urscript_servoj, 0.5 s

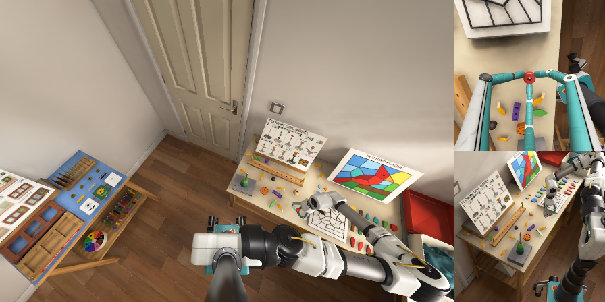R joints 67 107 -104 117 -103 55 73, 216 -486 55, 0 0 -100, -51 86 0, 23, tips 0 -18 199, 16 9 199, -15 9 199. Torso joints 416. Base. Camera 47 -12 1154, 49 1 -87, 2 -100 -1
servoj([1.1661, 1.8608, -1.8105, 2.0460, -1.7903, 0.9540, 1.2813])
rq_move(222)
set_thumb([0.000, -0.018, 0.199])
set_index([0.016, 0.009, 0.199])
set_middle([-0.015, 0.009, 0.199])
set_torso([0.416])
set_base([0.000, 0.000, 0.0000])

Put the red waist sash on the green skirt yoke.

servoj([1.2508, 1.6775, -1.5321, 2.2722, -1.7370, 1.3345, 1.4258])
rq_move(243)
set_thumb([0.000, -0.008, 0.196])
set_index([0.003, 0.002, 0.195])
set_middle([-0.003, 0.002, 0.195])
set_base([0.000, 0.000, -0.0006])
